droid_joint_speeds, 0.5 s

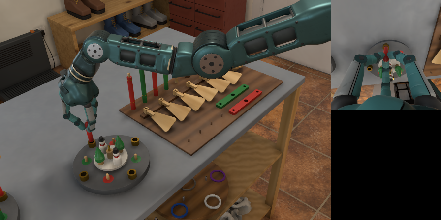R joints -53 60 42 8 -62 167, 460 523 98, 1 0 -100, -42 -91 0, 7, tips 0 -12 152, 11 6 152, -10 6 152. Torso joints 635. Base. Camera -298 685 690, 70 -38 -60, -51 -86 -5

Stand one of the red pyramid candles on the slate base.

[0.00, 0.00, -0.06, 0.00, 0.06, -0.01, 0.92, 0.000, 0.000, 0.000, 0.000, 0.000, 0.000, 0.000, 0.002, 0.000, 0.000, 0.000, 0.000, 0.000]
